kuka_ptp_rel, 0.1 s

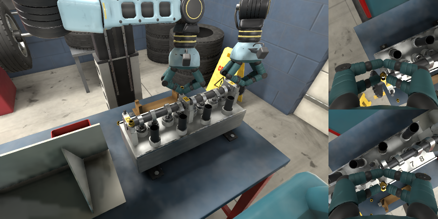R joints 77 3 -93 88 -119 93 27, 442 49 187, 25 -15 -96, -50 -87 0, 0, tips 19 -7 108, 19 7 108, -19 13 109, -19 -13 109. L joints 97 60 -116 111 -102 55 -61, 495 234 185, 26 -12 -96, -42 -91 0, 0, tips 19 6 108, 19 -7 108, -19 -13 109, -19 13 109. Torso joints 803. Base. Camera 796 -202 509, -66 35 -66, 48 88 0

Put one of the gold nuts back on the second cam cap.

R: PTP_REL {A1 -0.13, A2 -0.05, A3 -0.13, A4 -0.17, A5 -0.12, A6 -0.18, A7 -0.03}
L: PTP_REL {A1 -0.18, A2 -0.02, A3 -0.06, A4 -0.07, A5 -0.16, A6 -0.18, A7 0.03}
L: GRIP(0.2)
